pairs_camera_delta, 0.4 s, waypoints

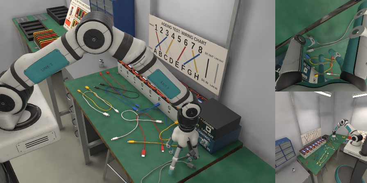R 184 257 1016, 1 82 57, -64 -43 64, 49, tips 0 -32 146, 112 -37 130, 19 26 146, -19 27 146, -110 -36 132. Base. Camera 861, -1 -82 -57

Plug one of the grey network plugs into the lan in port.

position x=+0 y=-2 z=-2 rotation rx=+0.0 ry=+0.1 rz=+0.3 grip=+1 thumb thumb_x=+0 thumb_y=+0 thumb_z=+0 index index_x=+1 index_y=+0 index_z=-1 middle middle_x=+0 middle_y=+1 middle_z=+0 ring ring_x=-1 ring_y=+0 ring_z=+0 little little_x=-3 little_y=-1 little_z=-3 | base forward=+0 left=+0 turn_left=+0.0
